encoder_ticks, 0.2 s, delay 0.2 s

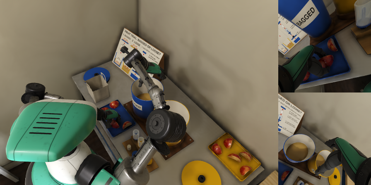R joints 147 17 -117 87 101 -81 81, 542 -41 1175, -1 -1 -100, 93 -36 0, 96, tips 15 -12 123, 21 106 124, 4 106 125, -13 107 122, -28 104 102. L joints 69 61 -93 132 26 -64 73, 406 125 801, -1 0 -100, -98 22 1, 31, tips 15 -23 124, 24 -69 125, 6 -69 125, -10 -40 63, -21 -40 57. Torso joints 236. Base. Camera -71 -400 1898, 54 37 -76, 57 -82 0
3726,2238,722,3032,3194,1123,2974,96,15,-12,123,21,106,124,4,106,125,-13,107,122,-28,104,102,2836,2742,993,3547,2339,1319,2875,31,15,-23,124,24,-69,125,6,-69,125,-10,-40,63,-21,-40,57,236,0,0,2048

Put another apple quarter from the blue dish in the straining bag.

3726,2238,722,3032,3195,1123,2974,96,15,-12,123,21,106,124,4,106,125,-13,107,122,-28,104,102,2840,2745,996,3551,2346,1316,2872,16,16,-33,122,23,-61,124,6,-64,124,-10,-40,59,-21,-40,53,236,0,0,2048
